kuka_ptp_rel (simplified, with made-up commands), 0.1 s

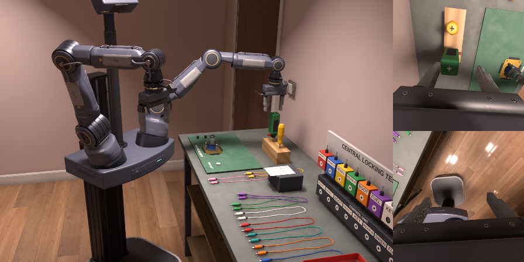R joints -7 8 14 88 -21 91 22, 401 -194 374, 0 0 -100, 0 -100 0, 110. L joints 29 37 -8 45 -12 87 -75, 494 565 257, 0 0 -100, -64 -76 0, 70. Torso joints 585. Base. Camera 1252 -1103 830, -55 75 -36, 80 60 1

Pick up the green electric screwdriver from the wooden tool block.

L: PTP_REL {A1 0.85, A2 1.31, A3 0.07, A4 -2.51, A5 0.24, A6 1.00, A7 -0.87}
